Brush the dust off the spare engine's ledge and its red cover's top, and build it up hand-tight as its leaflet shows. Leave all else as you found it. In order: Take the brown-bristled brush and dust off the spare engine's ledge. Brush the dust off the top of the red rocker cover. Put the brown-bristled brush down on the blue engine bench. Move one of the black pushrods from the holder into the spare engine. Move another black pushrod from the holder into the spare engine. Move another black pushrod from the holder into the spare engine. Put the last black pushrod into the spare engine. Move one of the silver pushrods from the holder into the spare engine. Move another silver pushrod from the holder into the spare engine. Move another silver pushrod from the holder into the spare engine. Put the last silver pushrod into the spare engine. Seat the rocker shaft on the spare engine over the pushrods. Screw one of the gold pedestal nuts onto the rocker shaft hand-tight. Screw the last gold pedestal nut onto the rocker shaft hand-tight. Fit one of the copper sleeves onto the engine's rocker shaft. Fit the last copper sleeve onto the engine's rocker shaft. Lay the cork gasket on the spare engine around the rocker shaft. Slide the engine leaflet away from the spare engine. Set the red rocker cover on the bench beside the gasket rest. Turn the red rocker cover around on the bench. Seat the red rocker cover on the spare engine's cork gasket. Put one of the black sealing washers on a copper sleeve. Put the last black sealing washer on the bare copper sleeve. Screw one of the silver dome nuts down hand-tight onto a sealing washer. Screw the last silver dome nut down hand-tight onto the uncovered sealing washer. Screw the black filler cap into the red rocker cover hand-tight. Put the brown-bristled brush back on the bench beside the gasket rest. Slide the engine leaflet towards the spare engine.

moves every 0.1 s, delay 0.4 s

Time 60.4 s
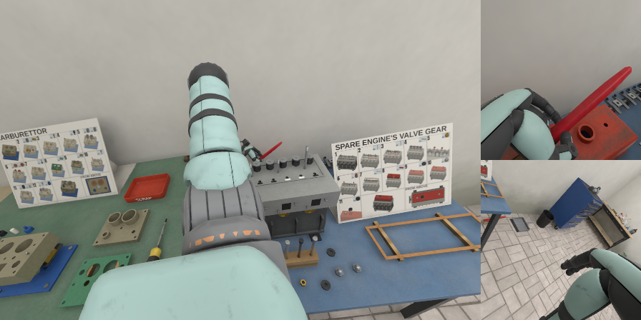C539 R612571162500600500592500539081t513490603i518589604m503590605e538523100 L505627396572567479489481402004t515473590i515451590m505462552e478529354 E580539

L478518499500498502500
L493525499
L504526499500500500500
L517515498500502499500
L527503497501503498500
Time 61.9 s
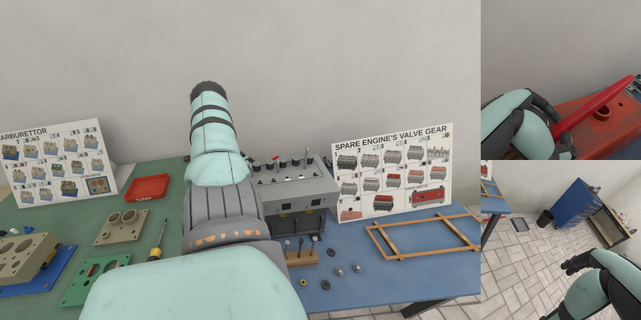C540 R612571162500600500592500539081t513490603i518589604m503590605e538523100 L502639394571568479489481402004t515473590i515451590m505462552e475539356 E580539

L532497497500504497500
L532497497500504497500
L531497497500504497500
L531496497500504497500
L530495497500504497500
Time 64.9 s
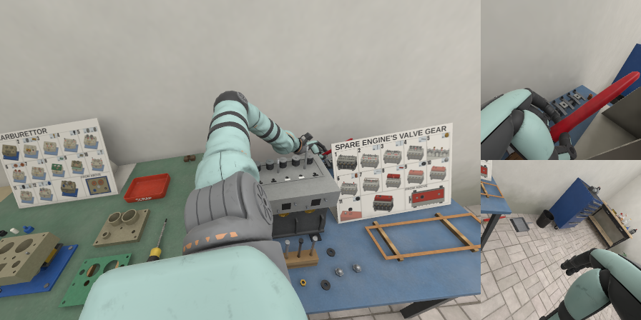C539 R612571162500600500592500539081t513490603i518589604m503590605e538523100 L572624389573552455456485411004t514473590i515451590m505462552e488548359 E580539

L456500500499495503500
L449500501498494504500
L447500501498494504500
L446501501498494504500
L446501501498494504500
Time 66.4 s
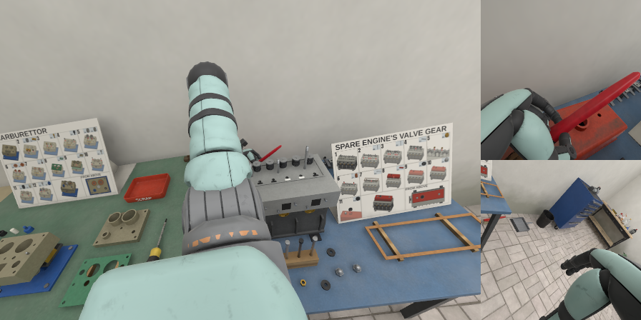C539 R612571162500600500592500539081t513490603i518589604m503590605e538523100 L504627392572563472488472405004t514473590i515451590m505462552e478529354 E580539

L484520499
L498525499
L508524499501501500500
L519513497501503498500
L528501496501505497500
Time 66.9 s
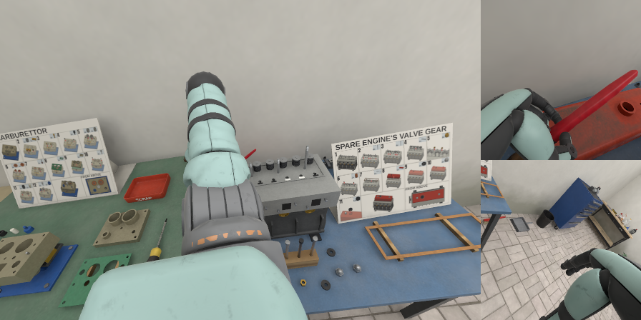C539 R612571162500600500592500539081t513490603i518589604m503590605e539523100 L480631393571567477499469405004t514473590i515451590m505462552e475534355 E580539

L532496495501505497500
L532496495501505497500
L532496496501506497500
L531497496501506496500
L531497496501505496500
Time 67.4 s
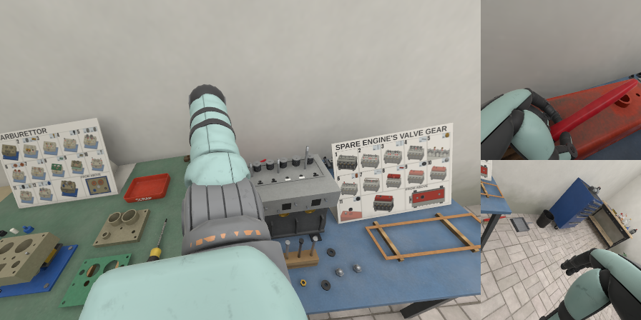C540 R612571162500600500592500539081t513490603i518589604m503590605e539523100 L489640392571565474493470405004t515473590i515451590m505462552e474541356 E580539

L531497496501505496500
L531496496500506496500
L532496496500506496500
L531497496501505497500
L532497496501505496500
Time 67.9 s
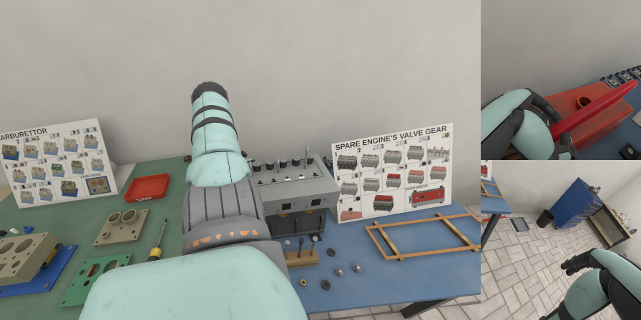C540 R612571162500600500592500539081t513490603i518589604m503590605e539523100 L508639389572561468481473406004t515473590i515451590m505462552e476540356 E580539

L532497496500506496500
L531497496500506497500
L531496496500506496500e509507502
L531497497500506496500
L532497497500505496500
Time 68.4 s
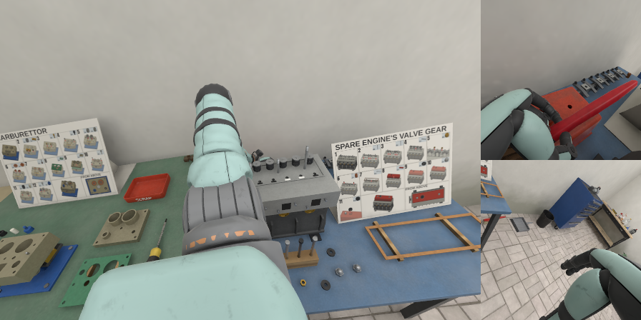C539 R612571162500600500592500539081t513490603i518589604m503590605e538523100 L526638387572556460469475408004t515473590i515451590m505462552e478541357 E580539

L532497497500505496500
L532497496500506496500
L531496497500506496500
L532497497499505496500
L532497497499505496500
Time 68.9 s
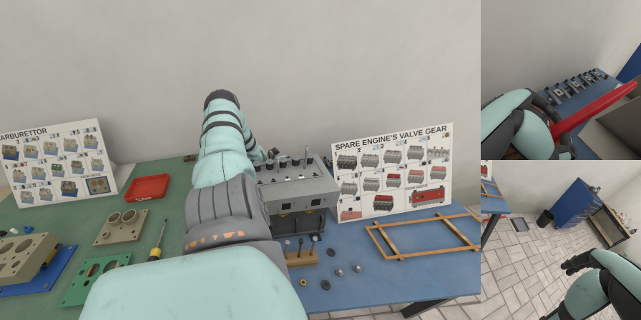C539 R612571162500600500592500539081t513490603i518589604m503590605e538523100 L544637385571551452457477412004t515473590i515451590m505462552e482546358 E580539

L532497497500505497500
L530495497500505497500
L520484498500504497500
L509473499
L503471499
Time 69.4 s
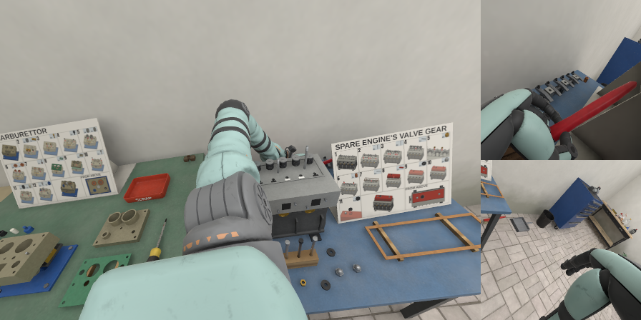C540 R612571162500600500592500539081t513490603i518589604m503590605e538523100 L562636384569546444446480418004t515473590i515451590m505462552e487553359 E580539

L501475498
L500484499
hold
L500498499499501499500
hold
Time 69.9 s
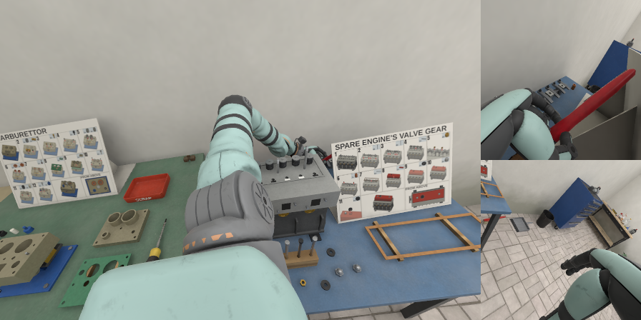C540 R612571162500600500592500539081t513490603i518589604m503590605e538523100 L570625383567544441442481421004t515473590i515451590m505462552e490551359 E580539

L499499499500500500500
hold
L497497500
L487494504500498503500
L475490508499495506500
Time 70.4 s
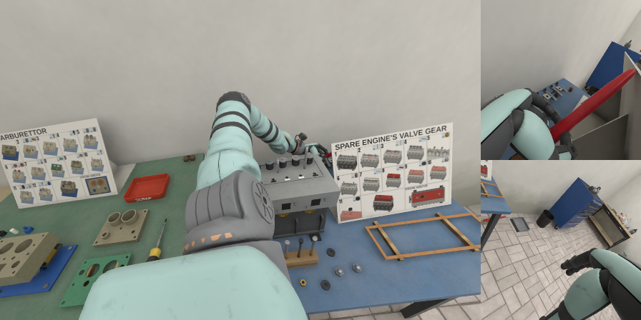C540 R612571162500600500592500539081t513490603i518589604m503590605e538523100 L571623383567543440441481421004t515473590i515451590m505462552e489548358 E580539

L464485510498493509500
L456483511497492510500
L452484510497492511500
L452485508497493511500
L451486506498493510500
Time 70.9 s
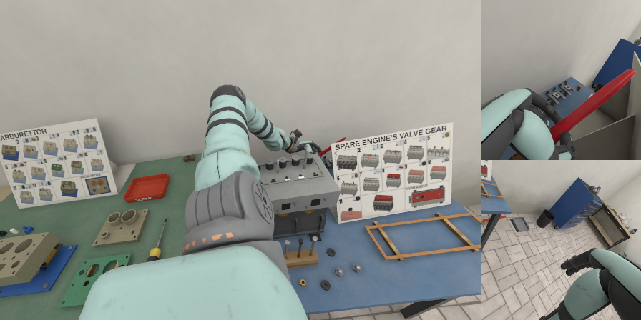C540 R612571162500600500592500539081t513490603i518589604m503590605e538523100 L563621385567547443447476418004t515473590i515451590m505462552e486544358 E580539

L451487505498493509500
L451487504497493509500
L451487502497494509500
L450488500498494509500
L449489500498494509500e495483488
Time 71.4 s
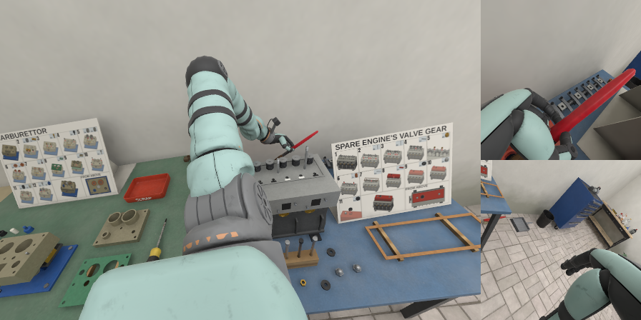C540 R612571162500600500592500539081t513490603i518589604m503590605e538523100 L537613391565558451467464413004t515473590i515451590m505462552e478526353 E580539

L450490499498495509500e495486489
L450490498498495508500
L449490497498494508500
L450490497498494508500
L451491496498495508500
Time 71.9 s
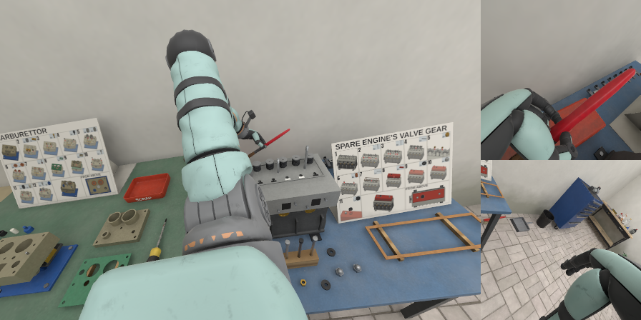C539 R612571162500600500592500539081t513490603i518589604m503590605e538523100 L509608392561566456485456412004t515473590i515451590m505462552e475513346 E580539

L450492495498495508500
L450492495498495507500
L453492494498496506500
L463494495498496505500
L474496496499497504500e497500500
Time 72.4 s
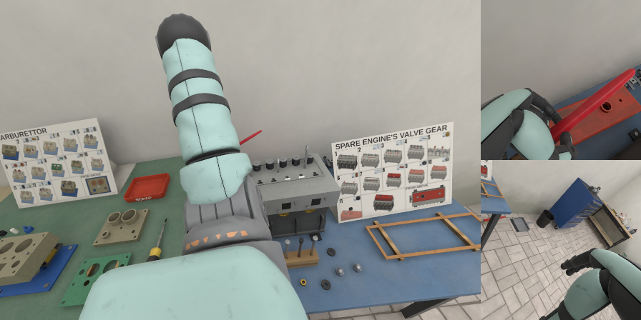C539 R612570162500600500592500539081t513490603i518589604m503590605e538523100 L481603391555574461501452412004t515473590i515451590m505462552e474507342 E580539

L486497498
L495497499500500501500
hold
hold
hold
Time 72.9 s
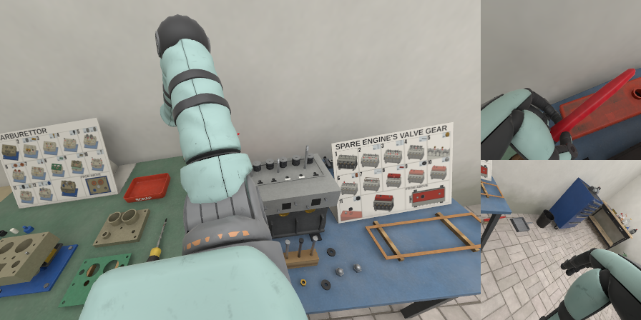C540 R612571162500600500592500539081t513490603i518589604m503590605e539523100 L462601389551577462512450414004t515473590i515451590m505462552e474508342 E580539

hold
L505508507505498498500
L510518514511496496500
L513524518514495495500
L516526520515493495500
L517528521515493495500
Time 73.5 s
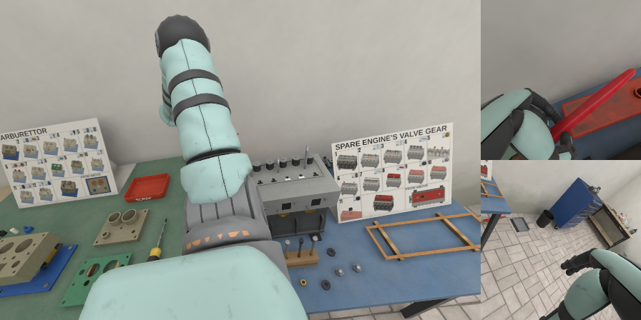C539 R612571162500600500592500539081t513490603i518589604m503590605e539523100 L461601389550578462513450414004t515473590i515451590m505462552e474508342 E580539

L517528521516493494500
L517528521517493494500e511532519
L516528520516493495500
L513529516513494496500
L512530512510496497500
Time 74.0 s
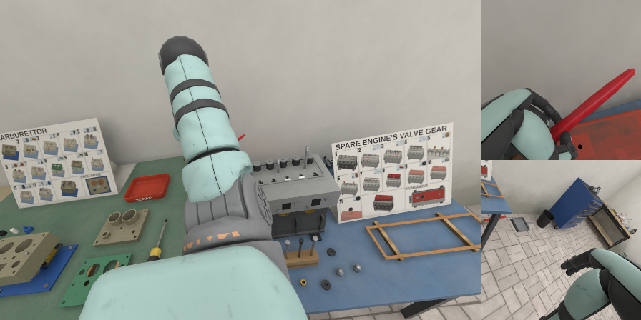C539 R612571162500600500592500539081t513490603i518589604m503590605e539523100 L469614400560579487518471406004t515473590i515451590m505462552e470517347 E580539

L508530506506498498500
L506529500
L513521497502501499500
L521510497501503498500
L524502497501504498500
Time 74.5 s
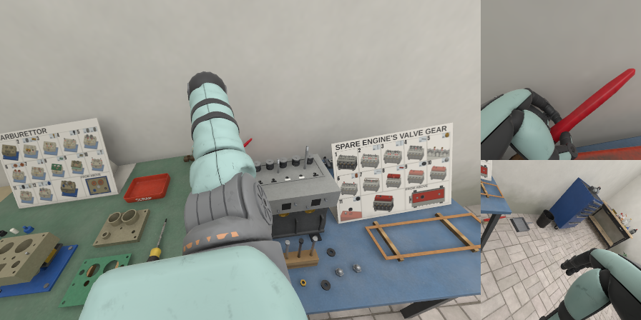C540 R612571162500600500592500539081t513490603i518589604m503590605e539523100 L478631411567573512526493404004t515473590i515451590m505462552e476536355 E580539

L521499497501504498500
L512498498
hold
hold
hold
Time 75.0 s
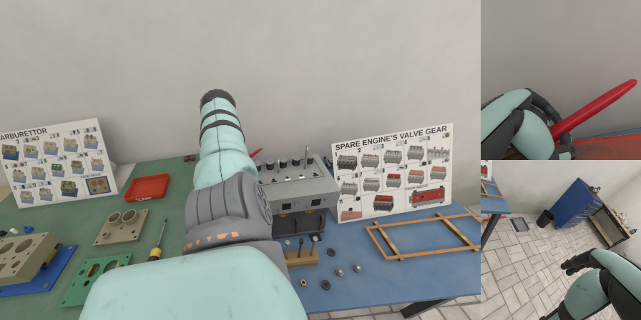C540 R612571162500600500592500539081t513490603i518589604m503590605e539523100 L487641410570571512522495403004t515473590i515451590m505462552e480545358 E580539

L500485499
L499472499
L483470501501497497500
L467476502503494494500i503516490
L467490502503494494500
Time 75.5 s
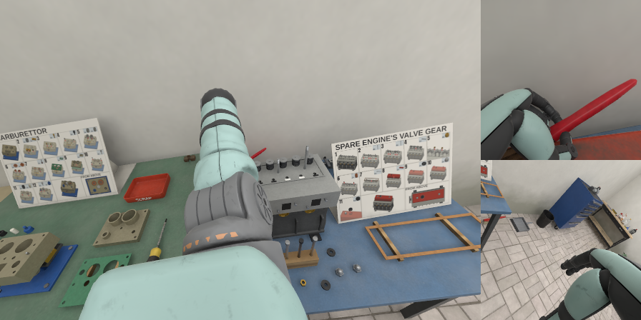C540 R612571162500600500592500539081t513490603i518589604m503590605e538523100 L490640410570570511520495402004t515473590i515451590m505462552e480545358 E580539

L478505502502496495500
L493516501502499497500
L508520499501501499500
L520512497501503499500
L528502496501504498500
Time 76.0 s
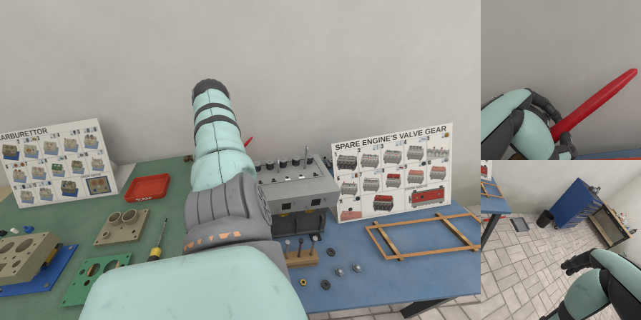C539 R612571162500600500592500539081t513490603i518589604m503590605e539523100 L479630411574565518527496404004t515473590i516451590m505462552e477538356 E580539

L531498496500505498500
L531497495500506498500
L531498496500506498500
L530498497500506498500
L530498496500506497500
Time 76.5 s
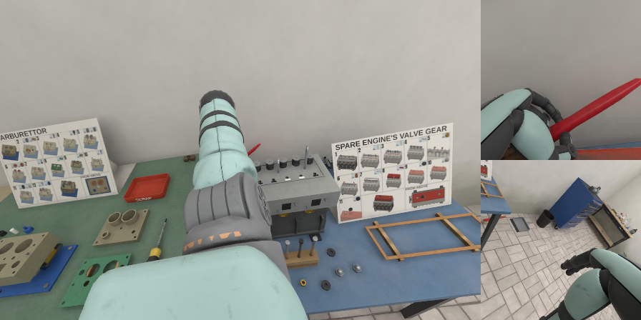C540 R612571162500600500592500539081t513490603i518589604m503590605e539523100 L488636410577562516523497403004t514473590i516451590m505462552e479546358 E580539

L531498496500506497500
L531498496500505498500
L531497496500505498500
L531498496500506497500
L531498497500506497500
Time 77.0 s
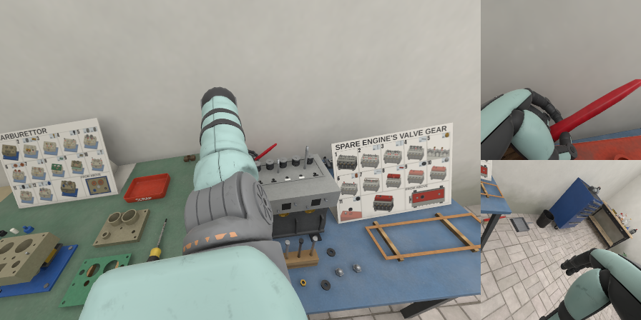C540 R612571162500600500592500539081t513490603i518589604m503590605e538523100 L506636408581558507511496401004t514473590i516451590m505462552e481544358 E580539

L530498497500506498500
L531498496500506498500
L531498496500505498500
L531497497500505497500
L531498497500506497500
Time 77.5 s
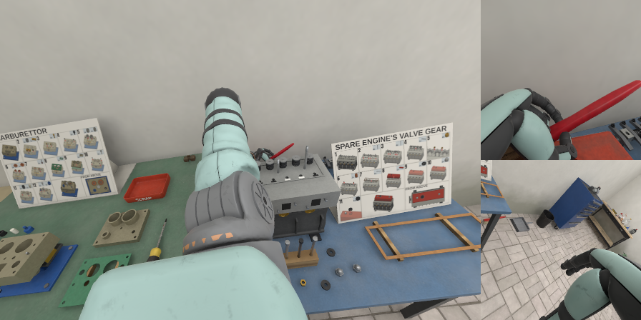C539 R612571162500600500592500539081t513490603i518589604m503590605e538523100 L524636406583555498501496400004t514473590i516451590m505462552e483545358 E580539

L531498497500506498500
L530498497500506498500
L528498496500505497500
L517497497500503498500
L505498499
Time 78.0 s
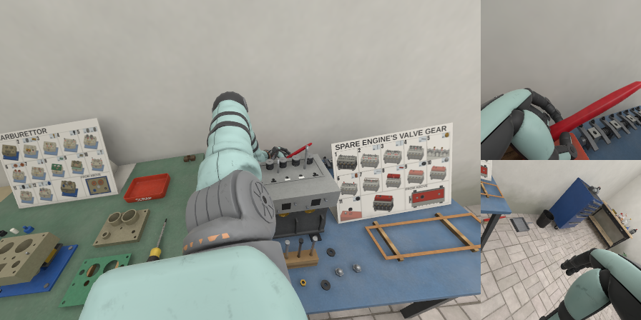C539 R612571162500600500592500539081t513490603i518589604m503590605e538523100 L542635405585552489489496401004t514473590i516451590m505462552e487548358 E580539

hold
hold
L513498498500502499500
L527498497499505498500e513509500
L532498497499506498500e516509499
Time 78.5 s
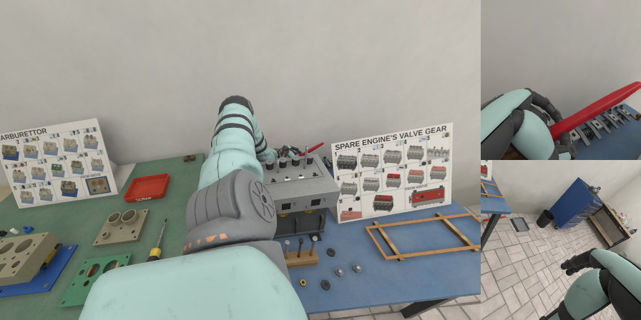C539 R612571162500600500592500539081t513490603i518589604m503590605e538523100 L552635403585550483483496402004t514473590i516451590m505462552e490551359 E580539

L531497497500506498500e516510499
L528495497500505498500
L525489497500504498500
L515479498
L503472499500501499500
